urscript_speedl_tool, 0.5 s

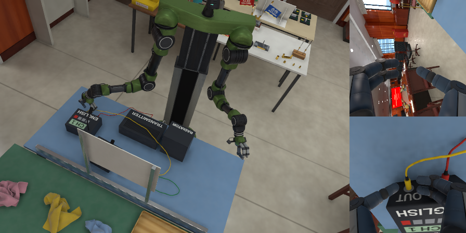R -389 1570 1209, -7 99 -10, 90 2 -43, 32, tips 0 -25 129, 12 24 131, -12 24 131. L 643 1341 772, 19 24 -95, 6 96 26, 32, tips 0 25 130, 12 -24 131, -12 -24 130. Base. Camera 1631, 13 78 61, 99 -16 0

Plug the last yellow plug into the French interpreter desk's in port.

speedl(in_tool([-0.037, 0.073, -0.084, -0.26, -0.41, 0.49]), a=5) # right
rq_move(190) # right
set_thumb([0.000, 0.000, 0.000]) # right
set_index([0.000, 0.000, 0.000]) # right
set_middle([0.000, 0.000, 0.000]) # right
speedl(in_tool([0.025, -0.017, 0.008, 0.09, 0.27, 0.51]), a=5) # left
rq_move(191) # left
set_thumb([0.000, 0.000, 0.000]) # left
set_index([0.000, 0.000, 0.000]) # left
set_middle([0.000, 0.000, 0.000]) # left
set_base([0.000, 0.000, 0.000])
